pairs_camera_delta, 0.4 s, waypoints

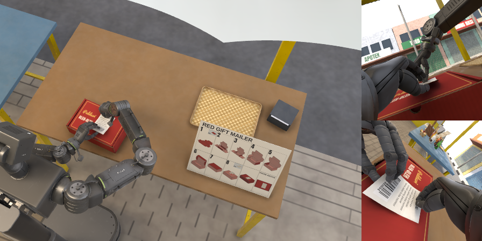R -372 -22 1837, -7 43 90, -83 -53 19, 0, tips 14 36 103, 18 44 105, 4 45 104, -11 47 102, -23 49 92. L -408 47 1782, 61 -15 77, -22 91 35, 16, tips 13 -25 104, 18 -54 106, 3 -53 105, -10 -54 102, -24 -55 91. Base. Camera 2533, 4 -45 -89

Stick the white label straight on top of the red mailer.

R: position x=+0 y=+3 z=+6 rotation rx=-0.2 ry=+0.5 rz=+0.6 thumb thumb_x=-1 thumb_y=+0 thumb_z=+0 index index_x=+0 index_y=+0 index_z=-1 middle middle_x=-1 middle_y=+1 middle_z=+1 ring ring_x=+0 ring_y=+1 ring_z=+0 little little_x=+0 little_y=+1 little_z=+0 | L: position x=-39 y=-1 z=-24 grip=+1 thumb thumb_x=+1 thumb_y=+0 thumb_z=+0 index index_x=+1 index_y=+0 index_z=+1 middle middle_x=+0 middle_y=+0 middle_z=+0 ring ring_x=+0 ring_y=+1 ring_z=+0 little little_x=-1 little_y=+0 little_z=+0 | base forward=-1 left=+0 turn_left=+0.1
